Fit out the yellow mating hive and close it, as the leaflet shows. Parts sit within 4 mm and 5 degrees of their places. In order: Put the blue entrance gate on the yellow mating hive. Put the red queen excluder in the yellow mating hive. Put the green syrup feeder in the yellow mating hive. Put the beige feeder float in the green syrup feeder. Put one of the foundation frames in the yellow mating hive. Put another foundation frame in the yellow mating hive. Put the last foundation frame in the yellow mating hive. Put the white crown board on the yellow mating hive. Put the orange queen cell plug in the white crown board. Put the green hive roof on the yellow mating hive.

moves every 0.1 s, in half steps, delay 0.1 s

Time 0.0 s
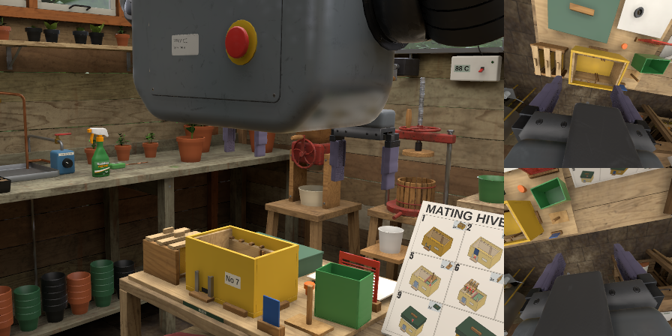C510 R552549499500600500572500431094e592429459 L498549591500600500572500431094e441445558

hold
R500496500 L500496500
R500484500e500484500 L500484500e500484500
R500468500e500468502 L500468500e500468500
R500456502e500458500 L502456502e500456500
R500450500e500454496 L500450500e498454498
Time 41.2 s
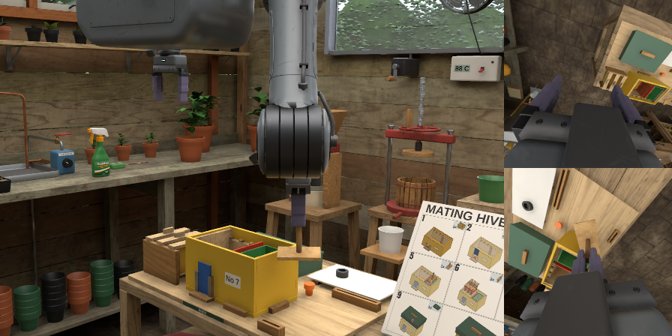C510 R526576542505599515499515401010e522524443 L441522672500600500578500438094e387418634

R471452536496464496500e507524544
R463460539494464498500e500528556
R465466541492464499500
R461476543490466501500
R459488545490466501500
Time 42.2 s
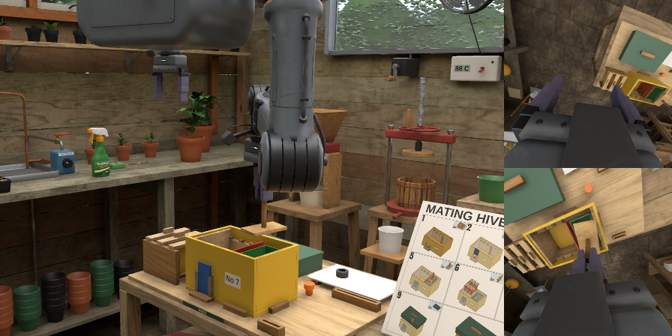C510 R509574562500600501563501422010e517535472 L441522673500600500578500438094e388418634

R496544504498476500500
R500532502500486500500
R500522500
R500510500
R500502500500500500500
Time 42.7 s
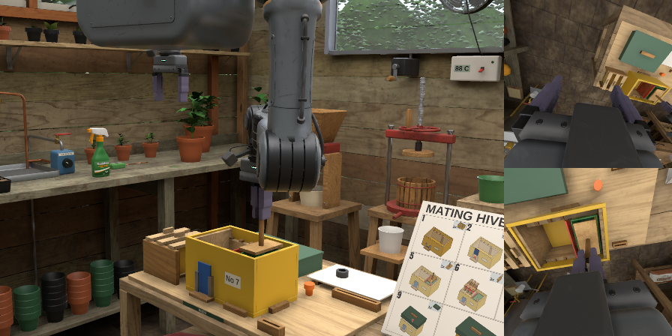C510 R508582562500600500572500430010e517535472 L441522673500600500578500438094e387418634

R500500500
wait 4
R500508500
R500518498498500502500
R500528500
R498536500
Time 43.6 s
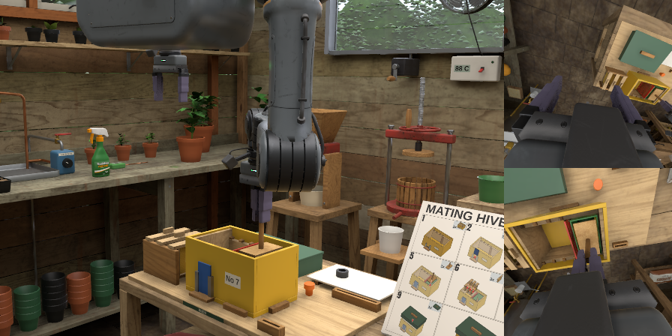C510 R508585562499600500572500430010e516535472 L441522673500600500578500438094e387418634

R500548500
R500556500
R500558500502500500500
R500558500
R502558498
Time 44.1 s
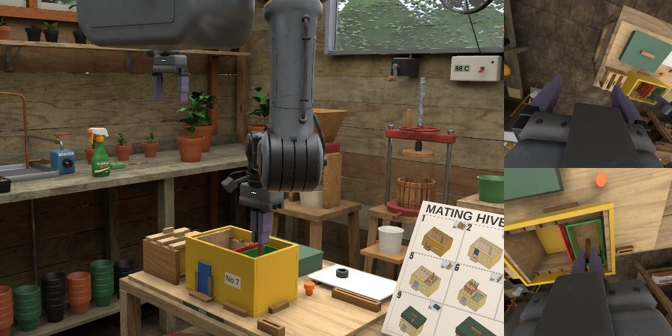C510 R508599562499600500572500430010e518535473 L441522673500600500578500438094e387418634

R500552500
R500538500
R500524500
hold
R500502500
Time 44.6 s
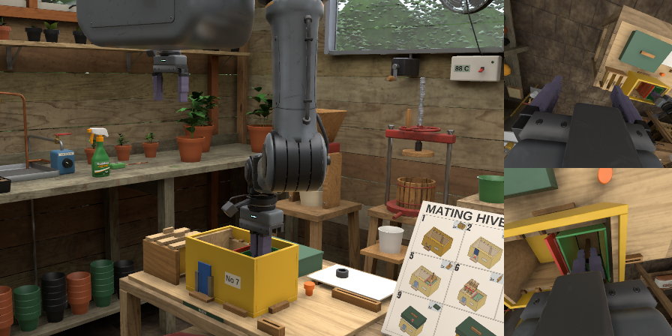C510 R508610562499600500572501430010e519535475 L441522673500600500578500438094e387418634

hold
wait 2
L500502502
L500504502502502496500
L500506504504504494500
L498510506504506494500
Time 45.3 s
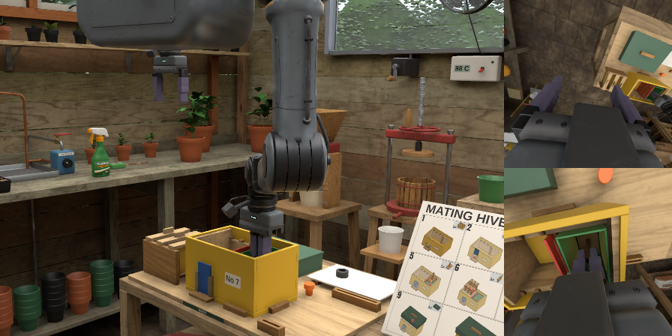C510 R508610562499600500572501430010e519535475 L441523673502600501578499437094e386419634

L501514510503508492500
L501516512505508490500e470530496
L501518512509508487500
L501522514511510485500
L501522516511512483500
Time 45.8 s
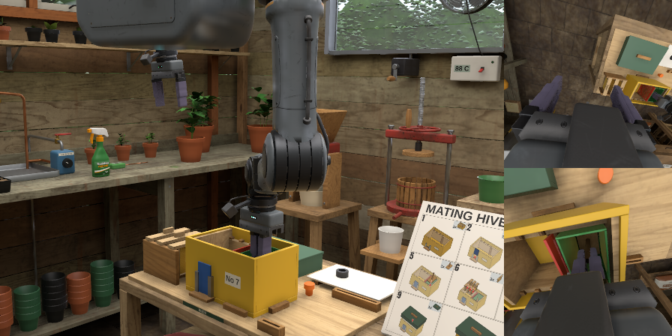C510 R508610562499600500572501430010e519535475 L441527676512599506572496431094e378427632

L501524516513510483500e457550485
L501526518515510485500e453556481
L501528518517510485500e452562477
L501528520521508482500
L499528520523506484500
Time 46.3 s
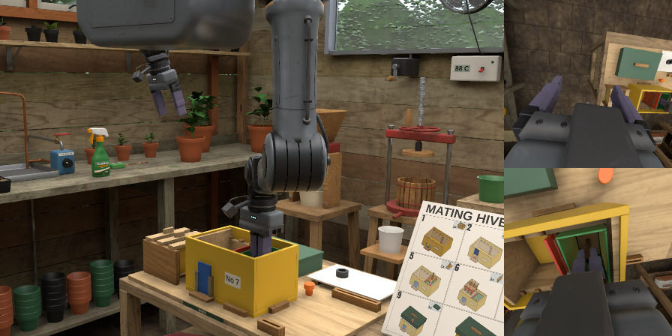C510 R508610562499600500572501430010e519535475 L442534681528594518564495423094e365442627

L497528520523506486500
L497530518523504486500
L495532516525502488500
L495532514525500492500
L491532513526496494500e480578451
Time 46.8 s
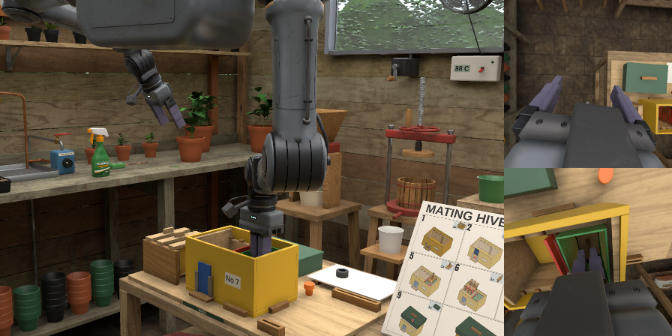C510 R508610562499600500572501430010e519535475 L441543686541584537561505421094e356464616

L487534511524492496500e484588443
L482538505522490500500e491592438
L478538504520488505500e499592434
L474542496517486509500e507590431
L473546490513484511500e515588431
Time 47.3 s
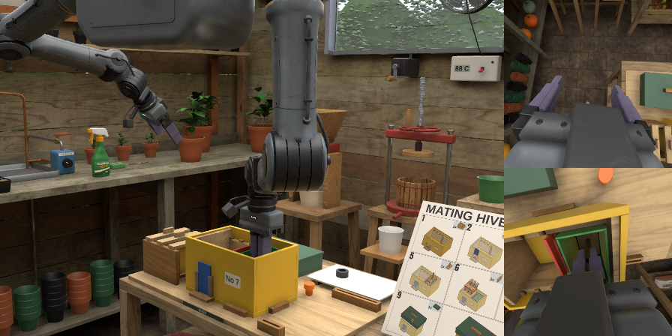C510 R508610562499600500572501430010e519535475 L436553688536574557567521429094e354489598

L473548482509482513500e523584428
L474550472505482516500e529580428
L477554462499484516500e537574427
L481556453493484517500e543570429
L484556447489484517500e549564430
